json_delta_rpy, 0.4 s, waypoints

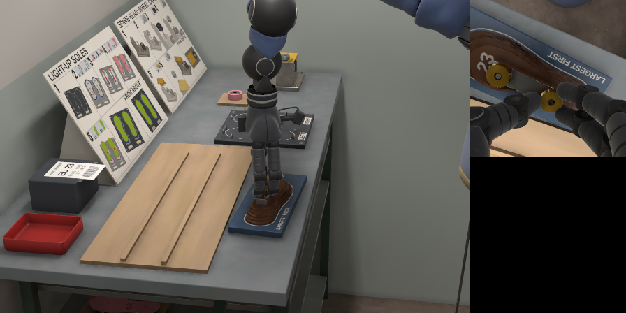R 603 -135 78, 0 0 -100, 3 100 0, 16, tips 0 -19 175, 15 19 177, -15 20 177. Camera 870 1295 789, -13 -90 -41, -99 16 -3

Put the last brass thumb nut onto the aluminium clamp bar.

{"arm": {"position": {"x": -2.7, "y": 2.0, "z": -0.6}, "rotation": {"roll": 0.2, "pitch": 0.0, "yaw": -45.4}, "grip": 0.01, "thumb": {"thumb_x": 0.0, "thumb_y": 5.5, "thumb_z": -2.0}, "index": {"index_x": 0.0, "index_y": -3.9, "index_z": -1.3}, "middle": {"middle_x": 0.0, "middle_y": -4.1, "middle_z": -1.1}}}
